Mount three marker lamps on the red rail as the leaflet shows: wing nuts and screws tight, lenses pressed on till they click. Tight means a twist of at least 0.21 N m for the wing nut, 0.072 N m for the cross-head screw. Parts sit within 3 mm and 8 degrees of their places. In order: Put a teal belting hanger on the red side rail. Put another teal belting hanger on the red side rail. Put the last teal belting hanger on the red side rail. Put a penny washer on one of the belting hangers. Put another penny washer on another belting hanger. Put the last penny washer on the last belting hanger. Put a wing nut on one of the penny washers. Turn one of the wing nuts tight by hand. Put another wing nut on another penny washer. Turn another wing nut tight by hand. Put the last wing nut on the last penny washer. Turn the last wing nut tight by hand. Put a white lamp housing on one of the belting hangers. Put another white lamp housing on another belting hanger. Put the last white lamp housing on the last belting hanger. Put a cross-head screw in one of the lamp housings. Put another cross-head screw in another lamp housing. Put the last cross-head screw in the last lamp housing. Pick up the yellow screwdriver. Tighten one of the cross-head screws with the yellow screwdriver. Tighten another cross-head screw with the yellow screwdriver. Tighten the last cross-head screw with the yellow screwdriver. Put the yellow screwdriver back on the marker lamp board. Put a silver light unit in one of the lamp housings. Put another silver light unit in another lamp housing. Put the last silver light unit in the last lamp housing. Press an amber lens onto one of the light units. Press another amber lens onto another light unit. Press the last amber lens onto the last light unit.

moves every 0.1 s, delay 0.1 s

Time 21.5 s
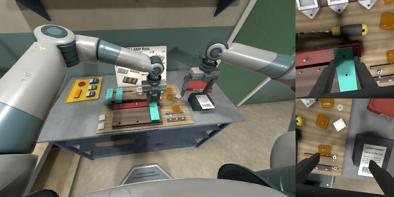C548 R568610355500600500599500511128e640551311 L507627352500600500599500510047e428532335

L499502500
L499504499
L499506499
L499506499
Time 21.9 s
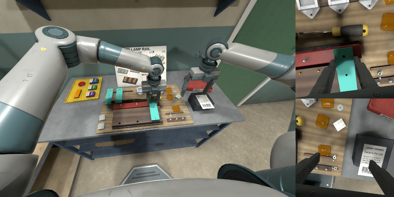C548 R568610355500600500599500511128e640551311 L507628352500600500599500511047e428533335

L499507499
L499506499
L499505499
L499505499
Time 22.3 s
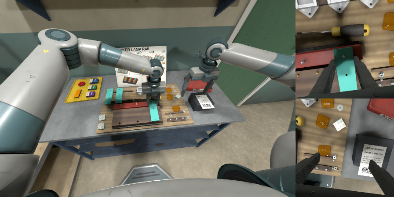C548 R568610355500600500599500511128e640551311 L507631352500600500599500511047e429535335

hold
hold
hold
L499500499500500500512
hold
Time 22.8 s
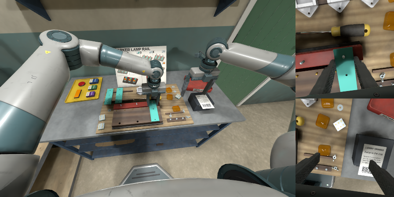C548 R568610355500600500599500511128e640551311 L507632352500600500599500511047e429536335

hold
hold
L500491499
L500476499
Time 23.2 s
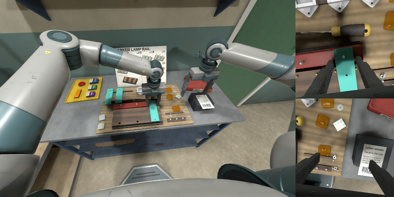C548 R568610355500600500599500511128e640551311 L507632352500600500599500511059e429536335

L487470507
L466476522e472487494
L448487533
L442494538
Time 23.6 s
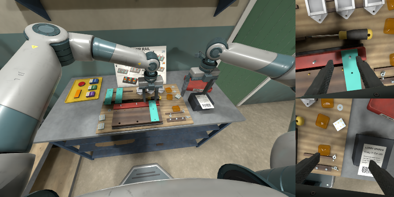C548 R568610355500600500599500511128e640551311 L500623357500600500599500511059e424531334

L444498536
L446499534
L446499534501500500503
L446499534
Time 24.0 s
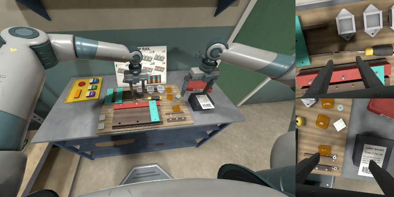C548 R568610355500600500599500511128e640551311 L478623372500600500599500511060e406533330

L445500535e477507493
L446500535e481508494
L446500535e485507495
L446501534
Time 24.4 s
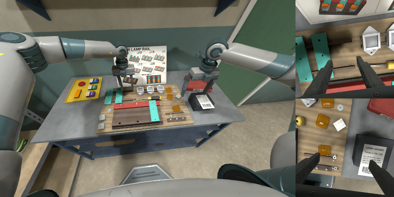C548 R568610355500600500599500511128e641551311 L460623384501600500599499511062e400535328

L453506530
L464515523
L477525514
L489530506
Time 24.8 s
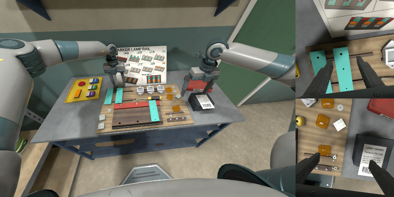C548 R568610355500600500599500511128e641551311 L444628395501600500599499511062e395541327

L496525501
L499514500
hold
hold
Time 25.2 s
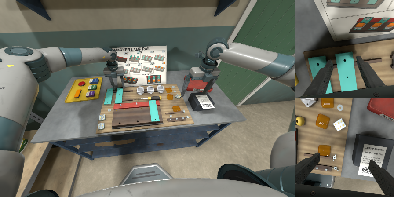C548 R568610355500600500599500511128e641551311 L443635396500600500599500511062e396544328

L500499498500501500500
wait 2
L499499499
L499501499
L499504499
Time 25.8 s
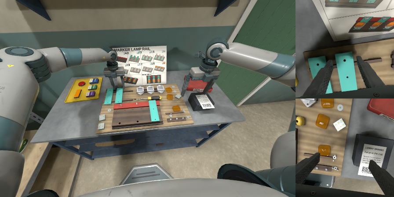C548 R568610355500600500599500511128e641551311 L443635396500600500599500510062e396545328

L500507499
L500510499
L500509499
hold
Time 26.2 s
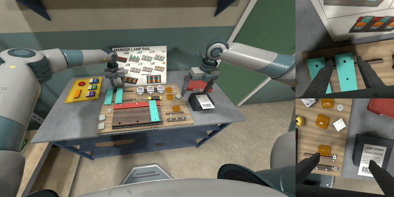C548 R568610355500600500599500511128e641551311 L443637396500600500599500510062e396546328

L499502499
L499500499
L499499499500500500460
L499499499500500500460
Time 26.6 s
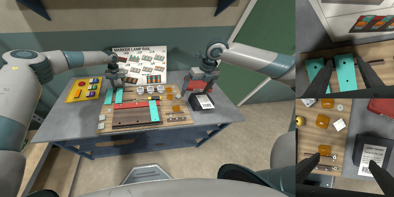C548 R568610355500600500599500511128e641551311 L443639396500600500599500510062e396547328

L500499499500500500460
L499499499500500500490
L499499499500500500490
L499499499500500500490
hold
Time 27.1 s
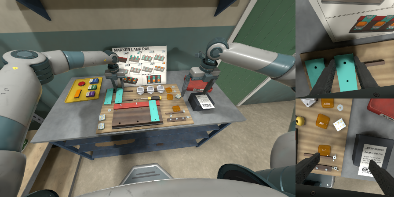C548 R568610355500600500599500511128e641551311 L443639396500600500599500510047e397547328

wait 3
L499483499
L501466497
L508454489
L518456478e497471495
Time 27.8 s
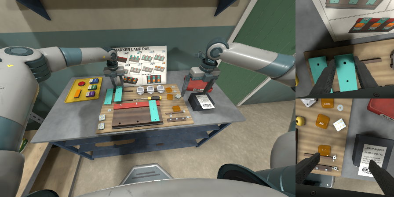C548 R568610355500600500599500511128e641551311 L443632395500600500599500510047e396544327

L528470466500500500500e498475496
L536485458e501483498
L540496453e504489500
L541499452
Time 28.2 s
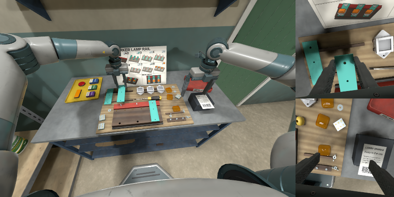C548 R568610355500600500599500511128e641551311 L454622384499600501599500510047e394535326

L542499451
L543499451
L543499452
L540501454e520495507
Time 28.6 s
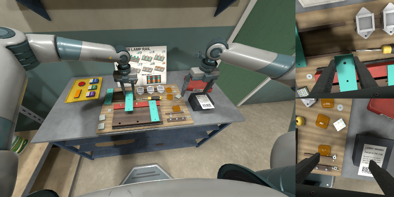C548 R568610355500600500599500511128e641551311 L470622366499600501599500510047e397531326

L531508464e519500507
L520515475
L509513487
hold
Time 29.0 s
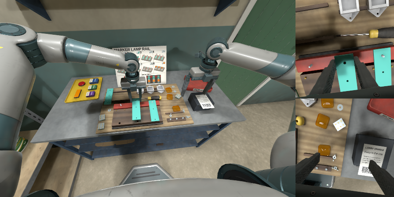C548 R568610355500600500599500511128e640551311 L480625354499600500599500510047e403530329

L500501498
hold
hold
hold
hold
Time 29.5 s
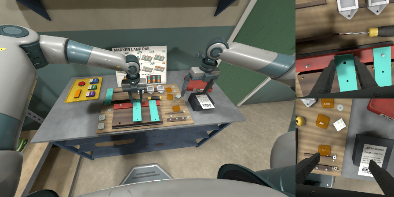C548 R568610355500600500599500511128e640551311 L481626354500600500599500510047e404531329

L499500499
L499503498
L499505498
L499506499
L499505499
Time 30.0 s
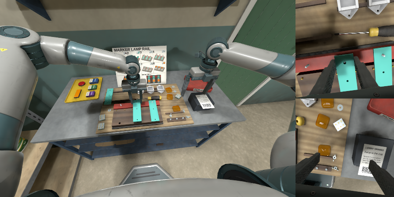C548 R568610355500600500599500511128e640551311 L481628353500600500599500510047e404532329

L499506499
L499506499
L500506499
L500505499
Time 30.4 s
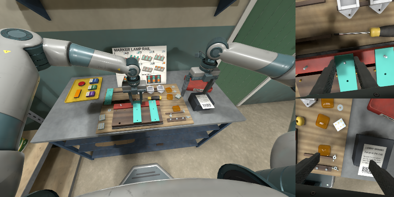C548 R568610355500600500599500511128e640551311 L481630354500600500599500510047e404534330

L500503499
L499501499
hold
hold
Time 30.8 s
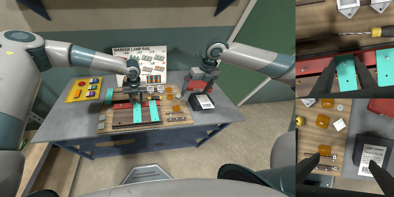C548 R568610355500600500599500511128e640551311 L481632354500600500599500510047e405534330

L499499499500499500512
hold
hold
hold
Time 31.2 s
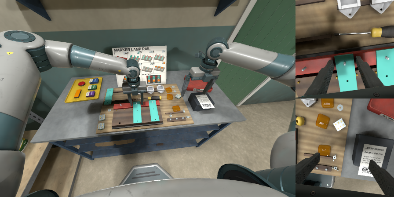C548 R568610355500600500599500511128e640551311 L481632354500600500599500511059e405534330

L500497498
L500484498
L496471502
L475472517
L453482533e469495487
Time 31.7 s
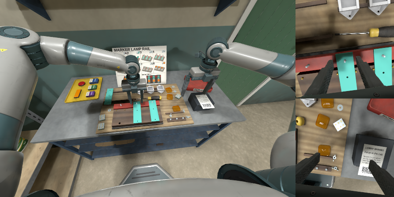C548 R568610355500600500599500511128e640551311 L478624356500600500599500511059e402530328

L440493542e467503487
L440498542e471506488
L443500540
L445499539501501500503
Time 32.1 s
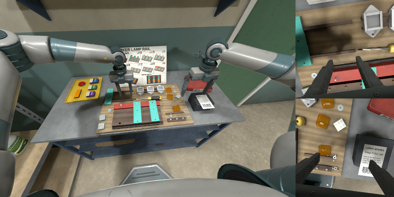C548 R568610355500600500599500511128e641551311 L458623371500600500599500511059e391532323

L445499539
L445499539
L445500540
L447502538
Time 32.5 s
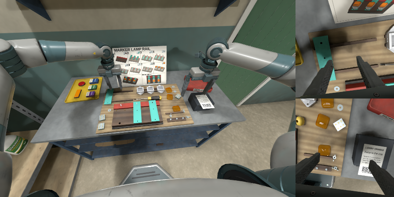C548 R569610355500600500599500511128e641551311 L438623386501600500599499510062e385536321

L456510531
L467520523501500502500e507515506
L481529513
L492530506
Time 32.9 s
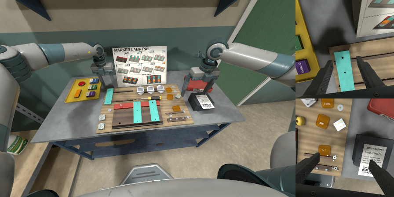C548 R569610355500600500599500511128e641551311 L424629396500600500599500510062e386542322

L498521500
L499509499
hold
L500500499
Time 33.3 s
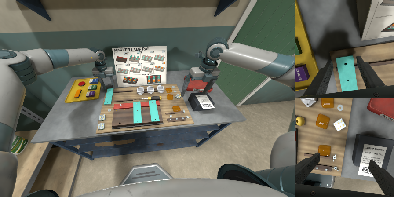C548 R568610355500600500599500511128e641551311 L424635396499600500599501510062e386545323

hold
L500500499
L500501495
L501504492500499499500
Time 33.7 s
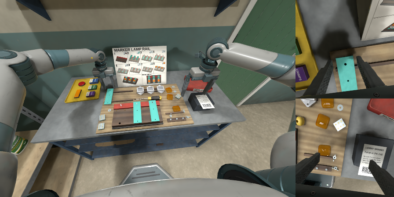C548 R568610355500600500599500511128e641551311 L424635396499600500599501510062e386545323

L501508491
L500510493
L499508496
hold
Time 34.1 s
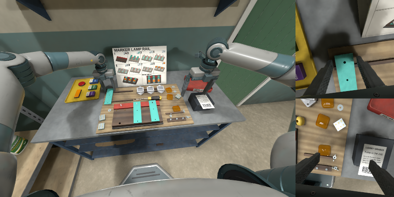C548 R568610355500600500599500511128e641551311 L424638394500600500599500511062e384546322

hold
hold
L500499499500500500460
L500499499500500500460
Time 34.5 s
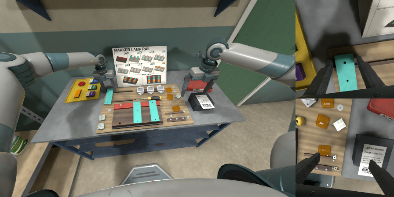C548 R568610355500600500599500511128e641551311 L424639394500600500599500511059e384546322

L500499499500500500460
L500499499500500500490
L500499499500500500490
L500499499500500500490
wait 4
L499484499
L500468497
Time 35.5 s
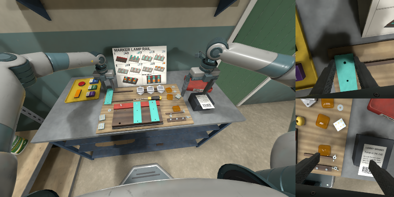C548 R568610355500600500599500511128e641551311 L424639394500600500599500511047e384546322

L505455490
L513456480
L523468468e493476492
L529483458e493481492
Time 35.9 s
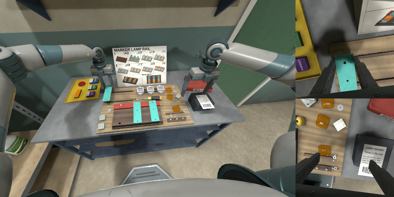C548 R569610355500600500599500511128e641551311 L426626391500600501599500511047e382539320

L533495451
L535499449
L535499449
L535500450
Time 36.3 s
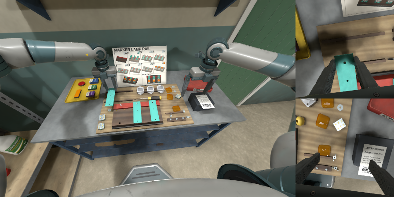C548 R568610355500600500599500511128e641551311 L438622375499600501599501511047e379532317

L535500450e505493502
L534501452e508493504
L526508463
L517515475
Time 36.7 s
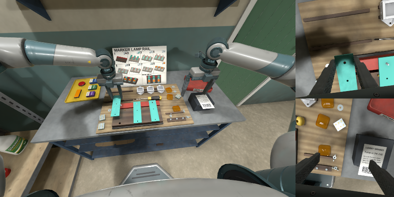C548 R568610355500600500599500511128e641551311 L452622355499600501599500511047e380529317

L508514488
hold
L500501498
hold
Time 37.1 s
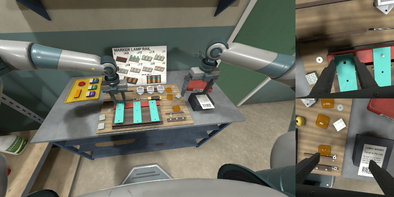C548 R568610355500600500599500511128e641551311 L455626351500600500599500511047e382531318

hold
L499499499
L499500499
L499501499
L499502498
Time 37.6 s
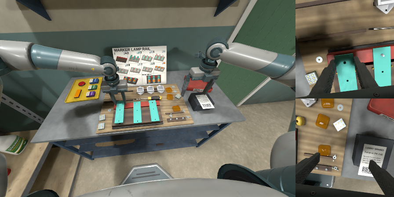C548 R568610355500600500599500511128e641551311 L455627351500600500599500511047e381531318

L499503499
L499504499
L499505499
L499505499
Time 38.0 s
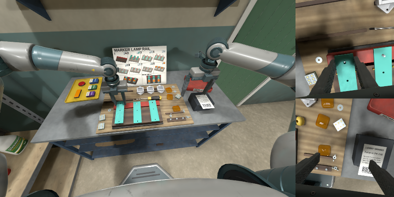C548 R568610355500600500599500511128e641551311 L455628351500600500599500511047e381532318

L499505499
L500505499
L500505498
L500504498
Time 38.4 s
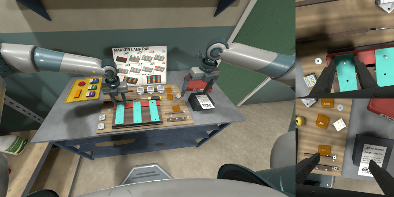C548 R568610355500600500599500511128e641551311 L455630351500600500599500511047e382534319

L499504499
hold
hold
hold
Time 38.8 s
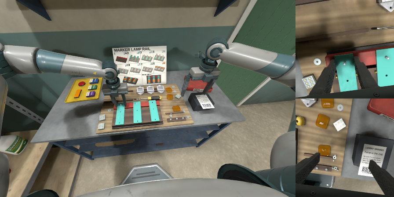C548 R568610355500600500599500511128e641551311 L455632351500600500599500511047e382535319

L500499499500500500512
hold
hold
hold
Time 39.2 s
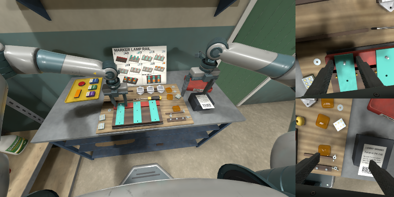C548 R568610355500600500599500511128e641551311 L455632351500600500599500511059e382535319

L499497499
L499486499
L496475499500496500500
L482475497500480500500e486484487
L467483494500463500480e474488479
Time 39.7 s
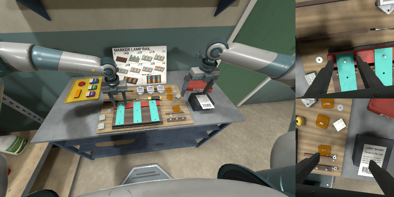C548 R568610355500600500599500511128e640551311 L453625351500600500598500519059e379531317

L457492493500451499500e470492475
L456500493500449499480e469500475
L464507495500456500500e476504481
L473515495500467501500
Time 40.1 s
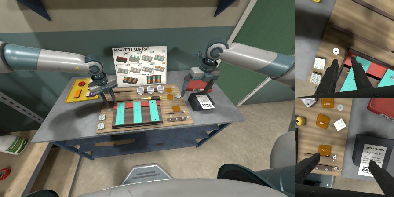C548 R569610356500600500599500511128e641551311 L438625349501600500570499572034e369529308

L483522497500481501500
L490527498500492500500
L495529499
L498527499
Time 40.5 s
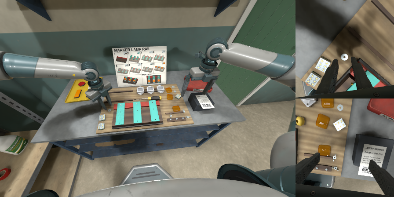C548 R568610356500600500599500511128e641551311 L433634348500600500557500582034e366535307

L500518499
hold
L500501499
hold
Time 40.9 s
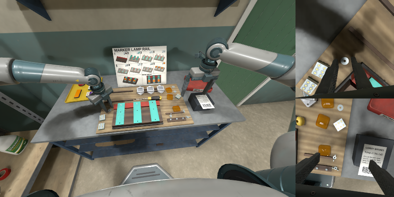C548 R568610355500600500599500511128e641551311 L433639348500600500557500582034e366538308

hold
L500503499500497500503
L500506499500495500500
L500508499
L499506499
